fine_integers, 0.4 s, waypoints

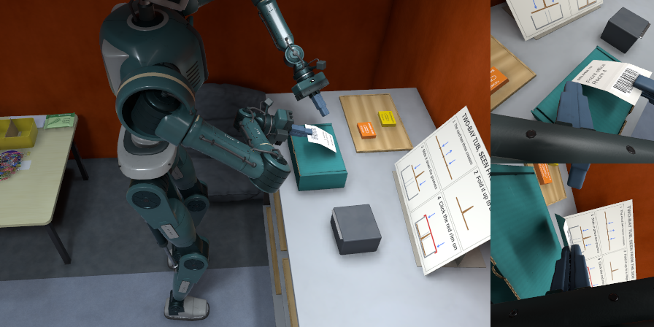R 465 -9 955, 95 1 -32, 32 -3 95, 0. L 533 76 962, 44 -68 -58, -85 -53 -1, 0. Base. Camera 202 -1046 1972, 4 67 -74, 100 -6 0
46543,-929,95533,14602,14374,10666,3,53299,7579,96248,21577,-11984,11165,0,0,0,0

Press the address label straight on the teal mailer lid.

46260,-284,95156,14175,14629,10738,12,53536,7401,96535,21476,-12393,10597,0,6,0,1
